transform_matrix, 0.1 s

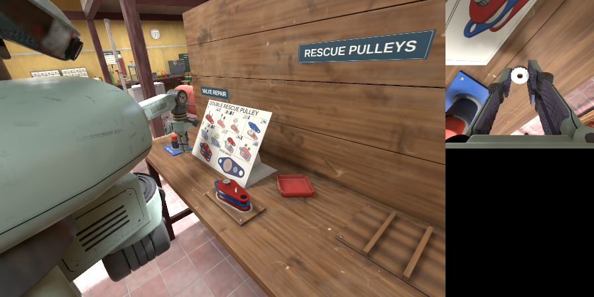R 707 375 73, 0 1 -100, -91 -41 -1, 24. Base. Camera 123 -324 467, 71 57 -42, 59 -80 -8
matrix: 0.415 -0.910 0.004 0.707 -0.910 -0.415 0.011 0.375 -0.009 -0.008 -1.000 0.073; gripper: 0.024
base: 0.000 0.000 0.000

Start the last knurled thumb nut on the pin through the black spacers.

matrix: 0.563 -0.826 -0.002 0.697 -0.826 -0.563 0.009 0.345 -0.008 -0.003 -1.000 0.106; gripper: 0.016
